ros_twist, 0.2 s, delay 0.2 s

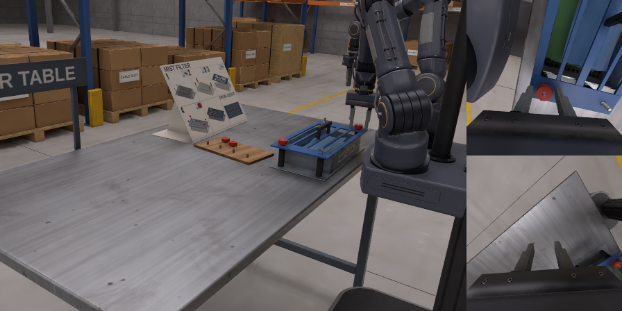R 390 -414 192, 0 0 -100, -82 57 0, 39. L 270 -161 91, 1 -1 -100, 99 16 0, 42. Base. Camera -144 1409 491, 49 -81 -33, -85 -53 5

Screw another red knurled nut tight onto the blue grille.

right_twist: {linear: {x: 0.000, y: 0.000, z: 0.000}, angular: {x: 0.00, y: 0.00, z: 0.00}}
right_gripper: {position: 0.039}
left_twist: {linear: {x: 0.001, y: 0.001, z: -0.002}, angular: {x: 0.01, y: 0.01, z: 0.00}}
left_gripper: {position: 0.037}
cmd_vel: {linear: {x: 0.000, y: 0.000}, angular: {z: 0.00}}
